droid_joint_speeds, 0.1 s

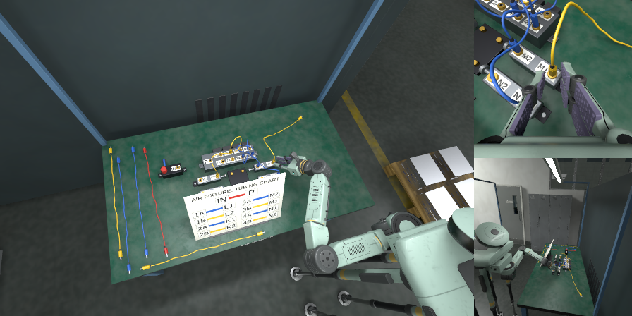R joints -97 100 85 128 -57 -72 105, 686 301 78, 58 42 -70, 58 -81 -1, 24. Torso joints 598. Base. Camera 277 730 1189, 39 -18 -90, -27 -96 8

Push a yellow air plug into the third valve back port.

[-0.15, 0.18, -0.44, 0.14, -0.44, -0.17, 0.07, 0.78, 0.000, 0.000, 0.000, 0.00]
